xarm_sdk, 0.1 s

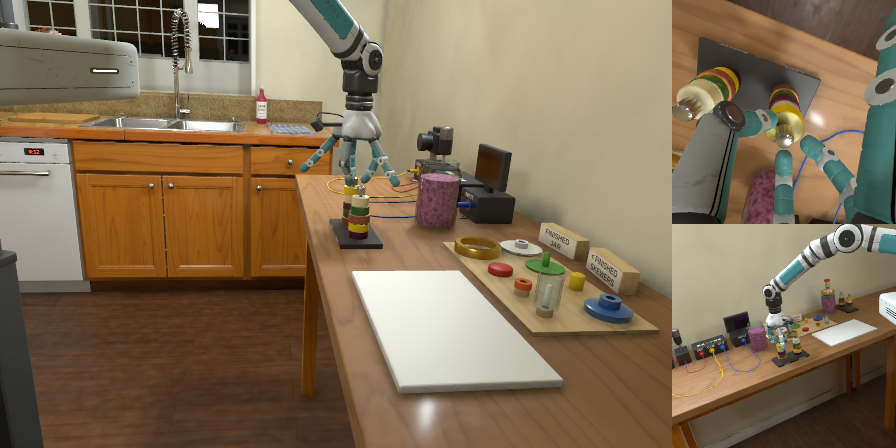R 429 596 122, 0 0 -100, 24 97 0, 33, tips 0 -24 147, 111 -36 131, 15 20 146, -15 20 146, -111 -36 131. Camera 624 -451 341, -21 93 -30, 97 23 5
arm.set_servo_cartesian([429.0, 596.4, 121.6, 179.9, -0.2, 166.0])
arm.set_gripper_position(177)
arm.move_thumb(0.0, -23.9, 146.6)
arm.move_index(110.8, -36.3, 131.1)
arm.move_middle(14.5, 19.8, 146.5)
arm.move_ring(-14.8, 20.0, 146.4)
arm.move_little(-111.0, -36.1, 131.0)

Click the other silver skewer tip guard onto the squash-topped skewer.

arm.set_servo_cartesian([429.1, 596.5, 121.4, 179.9, -0.2, 166.0])
arm.set_gripper_position(132)
arm.move_thumb(0.0, -19.4, 146.5)
arm.move_index(112.5, -36.9, 129.4)
arm.move_middle(11.5, 15.8, 146.5)
arm.move_ring(-12.1, 16.4, 146.4)
arm.move_little(-112.1, -36.7, 129.6)
